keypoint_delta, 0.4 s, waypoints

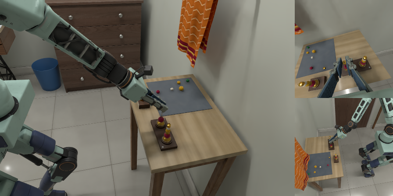R 77 530 581, 69 71 15, 23 -2 -97, 15. Base. Camera 653, 3 65 76, 100 -5 0

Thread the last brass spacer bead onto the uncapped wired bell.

R500516500501499496499499504 B500500500
